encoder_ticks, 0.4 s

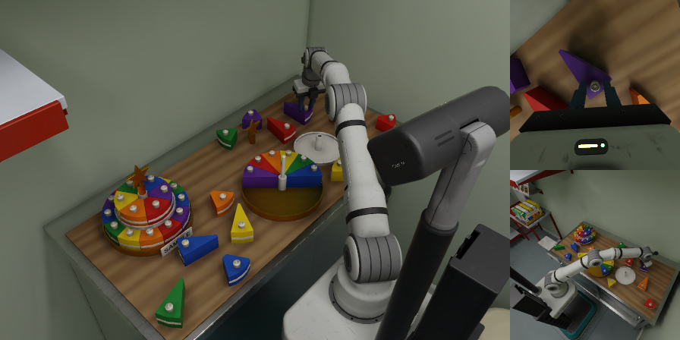R joints 41 57 50 2 62 -12, 645 -492 977, 17 -10 -98, -49 -87 1, 32. Torso joints 511. Base. Camera -180 646 1941, 51 -53 -68, -72 -69 0
2510,2696,2615,2072,2755,1907,32,511,0,0,2048

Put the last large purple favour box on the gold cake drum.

2510,2698,2618,2072,2750,1907,29,511,0,0,2048
